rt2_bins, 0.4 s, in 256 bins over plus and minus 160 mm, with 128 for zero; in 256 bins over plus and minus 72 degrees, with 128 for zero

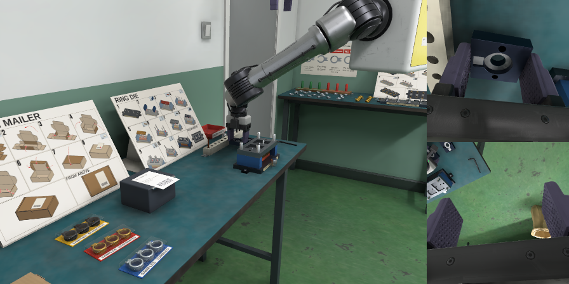R 597 -170 1393, 0 0 -100, 0 -100 0, 94. L 514 197 843, 0 0 -100, -96 -29 0, 58. Base. Camera -418 1217 1271, 69 -65 -31, -68 -73 0

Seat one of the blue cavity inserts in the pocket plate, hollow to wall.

0 128 128 128 128 128 128 0 94 137 179 128 128 128 125 128 128 128
